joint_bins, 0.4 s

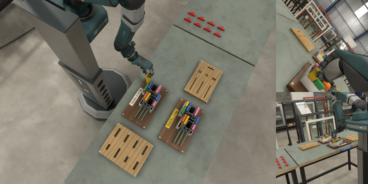R joints 92 56 141 -73 -10, 53 -403 989, -12 -32 -94, 10 -95 30, 6, tips 16 35 124, 21 56 126, 4 55 125. Torso joints 862. Base. Camera -373 -582 1960, 29 16 -94, 53 -85 2

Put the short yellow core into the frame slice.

130 101 103 230 135 0 128 128 128 128 128 128 128 128 128 128 128 128 128
